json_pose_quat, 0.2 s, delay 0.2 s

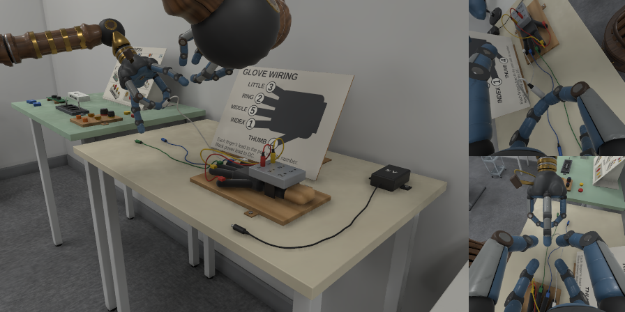R 687 118 283, -19 73 -66, 81 -27 -53, 54, tips 0 -36 179, 37 0 178, 0 37 179, -36 0 178. L 653 249 160, 17 -63 -75, -96 -26 0, 0, tips 0 8 163, 122 0 174, 0 -8 164, -122 0 174. Base. Camera 89 -667 373, 65 69 -33, 73 -69 0
{"right": {"position": [0.687, 0.118, 0.283], "rotation": [0.398, -0.789, -0.456, -0.109], "gripper": 0.054, "thumb": [0.000, -0.036, 0.179], "index": [0.037, 0.000, 0.178], "middle": [0.000, 0.037, 0.179], "ring": [-0.036, 0.000, 0.178]}, "left": {"position": [0.653, 0.249, 0.160], "rotation": [0.213, 0.744, -0.569, 0.279], "gripper": 0.000, "thumb": [0.000, 0.008, 0.163], "index": [0.122, 0.000, 0.174], "middle": [0.000, -0.008, 0.164], "ring": [-0.122, 0.000, 0.174]}, "base": [0.000, 0.000, 0.000]}

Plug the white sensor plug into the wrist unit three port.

{"right": {"position": [0.676, 0.158, 0.245], "rotation": [0.402, -0.788, -0.454, -0.106], "gripper": 0.040, "thumb": [0.000, -0.029, 0.179], "index": [0.030, 0.000, 0.179], "middle": [0.000, 0.029, 0.179], "ring": [-0.030, 0.000, 0.178]}, "left": {"thumb": [0.000, 0.003, 0.160], "index": [0.122, 0.000, 0.173], "middle": [0.000, -0.004, 0.161], "ring": [-0.123, 0.000, 0.174]}}
